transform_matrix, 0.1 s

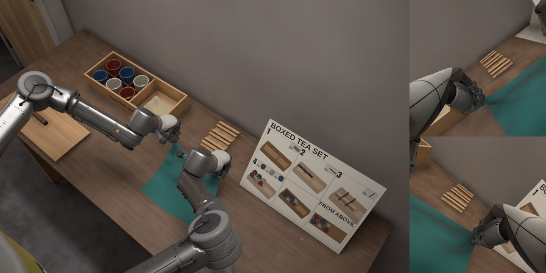R 746 -133 89, -5 -6 -100, 100 2 -5, 0, tips 17 44 135, 26 55 136, 6 54 136, -11 51 131. L 742 91 89, -5 0 -100, -100 -1 5, 0, tips 18 -48 133, 27 -59 136, 6 -51 134, -11 -51 132. Base. Camera 230 -558 1300, 41 38 -83, 66 -75 -2
right matrix: -0.020 0.999 -0.047 0.746 0.998 0.018 -0.055 -0.133 -0.054 -0.048 -0.997 0.089; gripper: 0.000; thumb: 0.017 0.044 0.135; index: 0.026 0.055 0.136; middle: 0.006 0.054 0.136; ring: -0.011 0.051 0.131
left matrix: 0.013 -0.999 -0.048 0.742 -1.000 -0.014 0.003 0.091 -0.003 0.048 -0.999 0.089; gripper: 0.000; thumb: 0.018 -0.048 0.133; index: 0.027 -0.059 0.136; middle: 0.006 -0.051 0.134; ring: -0.011 -0.051 0.132
base: 0.000 0.000 0.000

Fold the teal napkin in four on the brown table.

right matrix: -0.020 0.999 -0.036 0.736 0.998 0.018 -0.056 -0.134 -0.055 -0.037 -0.998 0.094; thumb: 0.019 0.063 0.129; index: 0.022 0.044 0.132; middle: 0.006 0.048 0.133; ring: -0.011 0.052 0.131
left matrix: 0.013 -0.999 -0.037 0.733 -1.000 -0.013 0.002 0.091 -0.003 0.037 -0.999 0.094; thumb: 0.019 -0.058 0.129; index: 0.023 -0.047 0.133; middle: 0.006 -0.050 0.133; ring: -0.011 -0.052 0.132
